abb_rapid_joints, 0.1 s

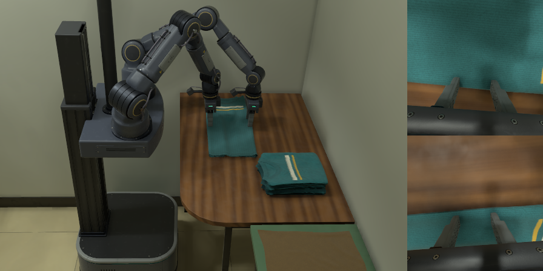R joints -48 63 -12 99 -11 30 51, 382 84 29, 4 1 -100, 0 100 1, 52. L joints -15 64 -6 74 -18 49 25, 557 83 29, -3 0 -100, 0 100 0, 52. Torso joints 527. Base. Camera 253 -1679 1163, 5 82 -57, 100 -4 3
T_ROB_R: MoveAbsJ [-48.1,63.3,-11.9,98.9,-11.1,30.2,51.2], vmax, fine, tool0;
T_ROB_R: g_MoveTo 52.0;
T_ROB_L: MoveAbsJ [-14.5,63.9,-6.2,74.4,-18.4,49.2,24.8], vmax, fine, tool0;
T_ROB_L: g_MoveTo 52.1;
Set_torso [526.6];
Set_base [0.0,0.0,0.0];

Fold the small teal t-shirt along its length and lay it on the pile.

T_ROB_R: MoveAbsJ [-48.0,63.8,-11.9,98.8,-11.1,30.0,51.2], vmax, fine, tool0;
T_ROB_L: MoveAbsJ [-14.4,64.3,-6.2,74.3,-18.4,48.9,24.8], vmax, fine, tool0;
Set_base [0.0,-0.1,0.0];
